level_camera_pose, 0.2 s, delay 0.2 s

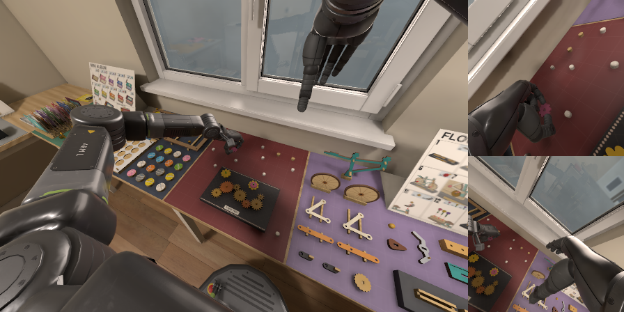R 137 143 298, 0 100 0, 40 0 92, 96, tips 15 -12 123, 21 106 124, 4 106 125, -13 107 122, -28 104 102. L -14 540 525, 0 100 2, -75 1 -66, 12, tips 17 -27 106, 17 -65 108, 6 -43 69, -10 -41 61, -21 -40 55. Camera 575, -2 74 67, 100 3 0
R534536325500600500540500592096t500500500i500500500m500500500r500500500l500500500 L496635381500600502425501434012t500500500i500500500m500500500r500500500l500500500

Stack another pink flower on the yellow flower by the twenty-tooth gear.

L489634357500600501426500433010t500499499i501503498l501501501
